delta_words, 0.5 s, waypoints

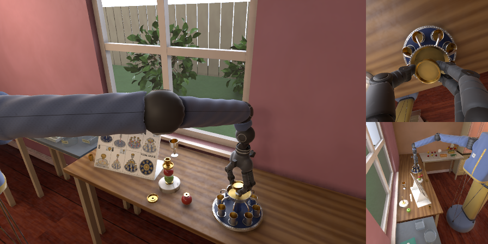R 220 746 848, -5 100 -1, 56 2 -83, 40, tips 0 -35 176, 15 27 176, -15 28 177. Base. Camera 898, -2 44 90, 100 4 0

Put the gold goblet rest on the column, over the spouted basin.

R right 4 near 6 tipaway 7 tipleft 6 close 19t500514497i500492499m500491499 B500501500
